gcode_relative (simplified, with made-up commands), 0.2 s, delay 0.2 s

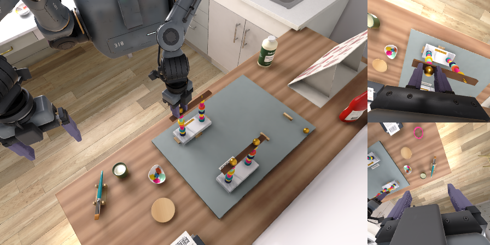R 530 -313 432, 0 0 -100, 0 -100 0, 94. L 421 28 206, 0 0 -100, -41 91 0, 31. Base. Camera 892 -130 894, -51 18 -84, 42 91 -6

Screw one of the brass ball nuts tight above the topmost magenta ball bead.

T2 G91 G1 X-0.2 Y0.3 Z0.0 A0.0 B0.0 C23.5 S30.8
